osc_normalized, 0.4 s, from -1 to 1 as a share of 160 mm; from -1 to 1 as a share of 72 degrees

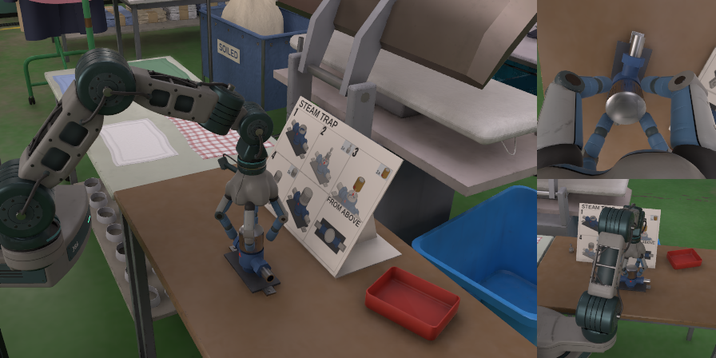R 561 -9 101, 0 0 -100, 100 -8 0, 62, tips 0 -40 157, 40 0 157, 0 41 158, -41 0 157. Base. Camera 566 -1011 799, 3 87 -49, 100 -2 2

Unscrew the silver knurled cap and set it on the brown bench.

[0.000, 0.000, 0.000, 0.004, -0.005, -0.658, 0.34, 0.000, 0.033, 0.000, -0.030, 0.000, 0.000, 0.000, -0.028, 0.001, 0.022, 0.000, 0.000, 0.000, 0.000, 0.000]
